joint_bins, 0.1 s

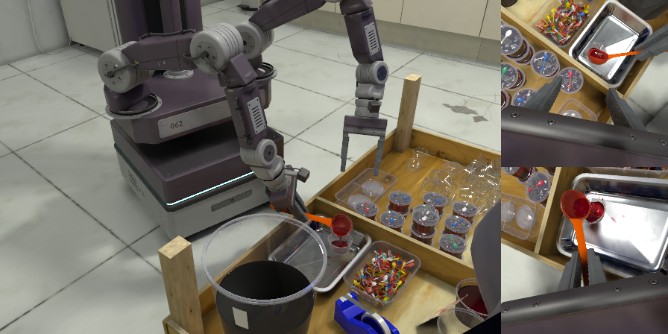R joints -28 66 99 101 22 66, 412 106 121, 9 46 -88, 71 -65 -27, 13. L joints 34 49 113 63 30 38, 426 291 203, 29 -34 -89, -77 -64 0, 77. Torso joints 35. Camera 1148 -514 903, -71 44 -55, 55 84 -3

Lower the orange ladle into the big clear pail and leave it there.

129 129 127 123 132 146 0 128 128 128 128 128 128 178 128
